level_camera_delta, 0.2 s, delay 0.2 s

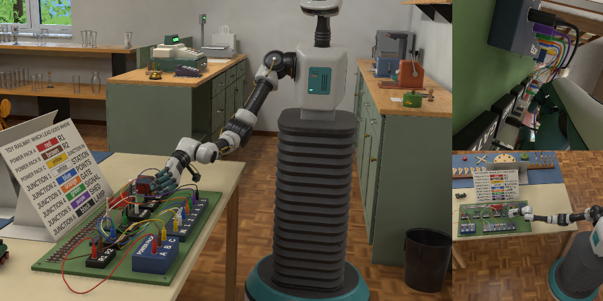R -228 590 1630, -81 46 -36, 41 0 -91, 12, tips 17 28 106, 17 66 108, 7 43 72, -10 41 61, -22 40 56. Base. Camera 1416, 1 26 96, 100 -2 0

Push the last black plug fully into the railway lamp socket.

R524425516501501496499t500500500i499500500m500500501r500500504l501499504 B500500500
